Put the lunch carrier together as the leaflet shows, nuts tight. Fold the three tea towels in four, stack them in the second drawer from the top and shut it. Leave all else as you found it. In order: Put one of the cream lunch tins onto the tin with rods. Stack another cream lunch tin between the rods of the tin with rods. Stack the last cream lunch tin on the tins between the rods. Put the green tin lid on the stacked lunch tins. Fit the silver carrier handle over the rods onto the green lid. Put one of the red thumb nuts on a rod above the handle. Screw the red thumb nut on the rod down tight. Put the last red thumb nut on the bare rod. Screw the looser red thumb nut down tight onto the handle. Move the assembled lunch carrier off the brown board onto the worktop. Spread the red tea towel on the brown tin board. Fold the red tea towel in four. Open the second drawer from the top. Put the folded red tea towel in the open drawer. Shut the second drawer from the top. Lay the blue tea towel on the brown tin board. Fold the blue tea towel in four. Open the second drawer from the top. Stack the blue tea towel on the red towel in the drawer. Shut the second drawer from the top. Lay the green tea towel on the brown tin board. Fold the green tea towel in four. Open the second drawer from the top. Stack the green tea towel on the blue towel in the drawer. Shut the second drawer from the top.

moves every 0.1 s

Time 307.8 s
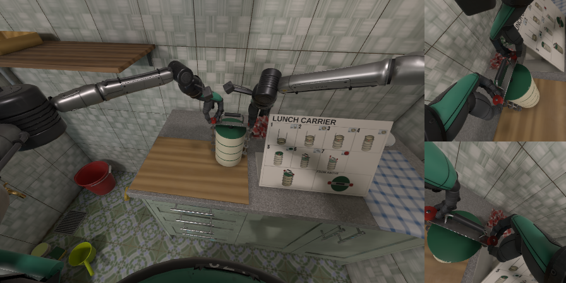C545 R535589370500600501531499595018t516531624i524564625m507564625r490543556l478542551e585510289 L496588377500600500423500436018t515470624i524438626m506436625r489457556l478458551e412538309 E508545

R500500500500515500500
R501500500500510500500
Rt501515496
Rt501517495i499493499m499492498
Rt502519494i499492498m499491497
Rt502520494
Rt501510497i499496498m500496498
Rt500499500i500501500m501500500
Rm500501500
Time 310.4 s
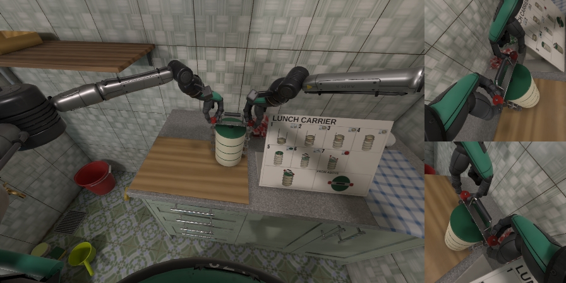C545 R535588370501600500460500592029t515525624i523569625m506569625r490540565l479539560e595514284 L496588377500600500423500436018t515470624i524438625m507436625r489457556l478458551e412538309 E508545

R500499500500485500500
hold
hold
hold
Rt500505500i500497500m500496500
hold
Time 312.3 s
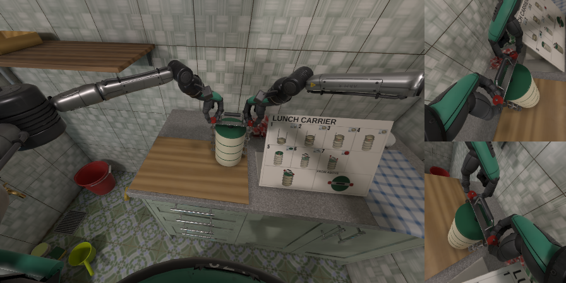C545 R535588370501600500453500588017t515531624i524564625m506563625r490540559l479540554e596516284 L495588377500600500423500436018t515470624i524438625m507436625r489457556l478458551e412538309 E508545

R499499499500517500500t503520493r500501498l500501498
R499500500500521500500 Lt500487496
R500500500500522500500 Lt500484495i498509497m500506498
R500500499500522500500r499501498l500501498
R500500500500522500500 Li498510497
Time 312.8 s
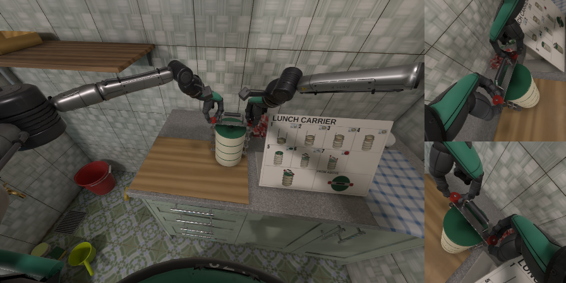C545 R536588370500600500483500599017t515532624i524564625m506563625r490541558l479541552e592511285 L496588377500600500423500436018t515470624i524438625m507436625r489457556l478458551e412538309 E508545

R500500500500522499500
R500500500500522499500r500502499e484492507
R500500500500522500500
R500500500500522500500
R500501500500520500500
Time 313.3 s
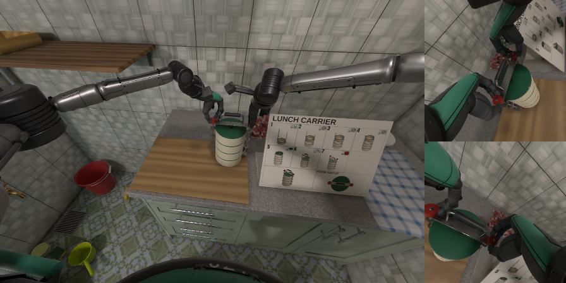C545 R535589370500600500528500596017t515532624i524564625m506563625r490543555l478541551e584508289 L496588377500600500423500436018t515470624i523438626m507436625r489457556l478458551e412538309 E508545

R500500501500515500500
R500500501500509500500
R500501500500504499500
hold
R500500500500500500500
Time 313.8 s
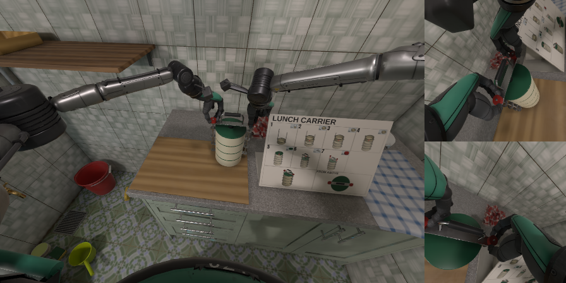C545 R535589370501600501542499591017t515532624i524564625m506563625r490543555l478541551e580508291 L496588377500600500423500436018t515470624i523438626m507436625r489457556l478458551e412538309 E508545

hold
Rt501510497i499496499m500496498 Lt500486496i499509497
Rt501500500i500499500m500499500
Rt500499500i500501500m500501500
Rt500499500i500502500m500502500
Rt500499500i500502500m500502500
Rt500498500i500503500m500503500
Rt500497500m500503500
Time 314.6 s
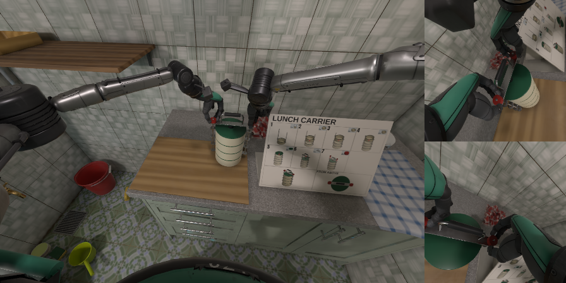C545 R535589370501600501542499591024t515528624i524568625m506566625r490543555l478541551e581508291 L496588377500600500423500436018t515470624i524438625m507436625r489457556l478458551e412538309 E508545

Ri500501500
Rt500498500m500502500r500498504l500500502
Rt500498500m500502500l500499503
R500500500500496500500i500501500r500498507l501498506
R500500500500490500500r500500504l500499504
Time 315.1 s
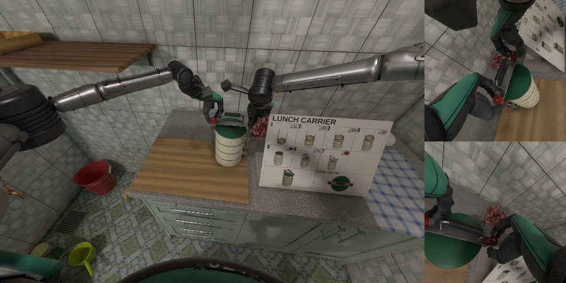C545 R535589370501600500538499592029t515525624i524569625m507569625r490541561l479540555e581508290 L496588377500600500423500436018t515470624i524438625m507436625r489457556l478458551e412538309 E508545

R500499500500482500500r500500503
R500499500500474500500r500500502l500500502
R500499500500469500500r500500502
R500499499500467500500r500500502
R500499499500467500500r500500502l500500502
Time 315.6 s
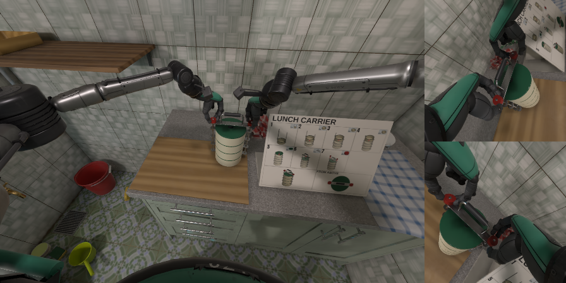C545 R535588370501600500487500599029t515525624i524569625m507569625r490541564l478540558e590510286 L495588377500600500423500436018t515470624i524438625m507436625r489457556l478458551e412538309 E508545

R500500500500468500500
R500499500500471501500r500499501l501500501
R500499500500477501500r500499501
R500499500501485500500
hold
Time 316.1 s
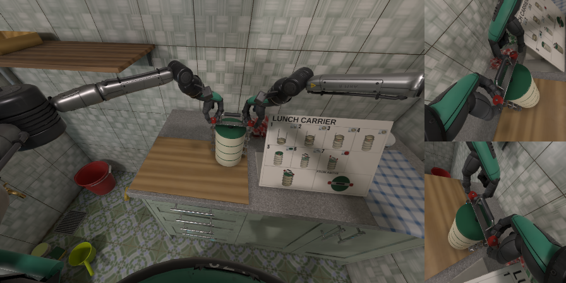C545 R535588370500600501450499586029t515525624i524569625m507569625r490540566l479540559e596517284 L495588377500600500423500436018t515470624i524438625m507436625r489457556l478458551e412538309 E508545

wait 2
Rt500504500i500496500m500496500
hold
Rt500504500m500496500
Rt500504500i500496500m500496500
Rt500504500i499501500m500496500
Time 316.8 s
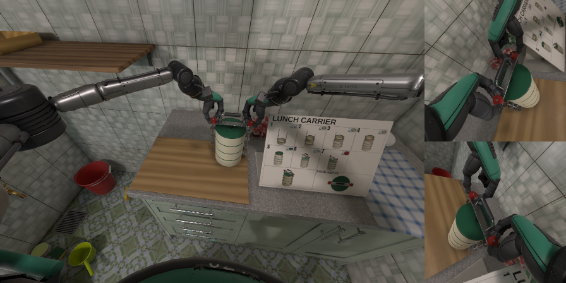C545 R535588370500600501449499586020t515529624i524565625m507564625r490540566l479540559e596517284 L496588377500600500423500436018t515470624i524438625m507436625r489457556l478458551e412538309 E508545

Rt500504499i499498500m500498500r500500499
Rt501511497i499495499m499496498r500500497l500500498
Rt501516494i499491497m499493496
Rt501512496i499493498m500494497r500500497l500500497
Rt501513496i499492498m500493498r500500497
R500500500500502500500t501514496r500500497l501501498
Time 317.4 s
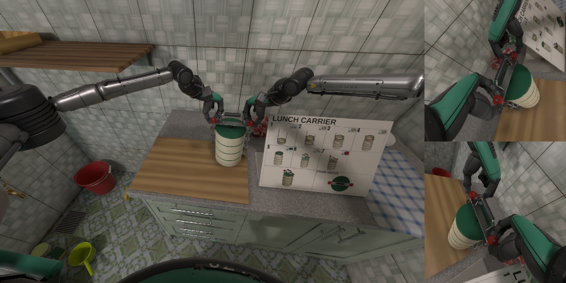C545 R535589370500600501449499586017t515531624i524565625m506563625r490540562l479540556e596517284 L496588377500600500423500436018t515470624i524438625m507436625r489457556l478458551e412538309 E508545

R500500500499506500500i499491498r500500497l501501498e495490501 Lt501486496m499507497
R500500499499512500500t501515496r500500497l500501498
R500500499500518500500m500493497l500500498
R500500500500521500500r500501497l500500498
R500500500500522499500t503515495l500501498 Lt501485495
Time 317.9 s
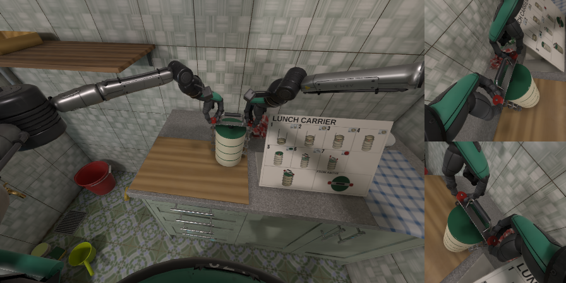C545 R535589370500600500471500596017t514531624i524564625m506563625r490540558l479541553e593511285 L496588377500600500423500436017t515470624i524438625m506437625r489457556l478458551e412538309 E508545

R500501499500522499500
R501501500500522500500
R500501500500522500500r499501499l500500499
R500501500500522500500t502517495i498491497m499493497
R500501500500522500500r499501499
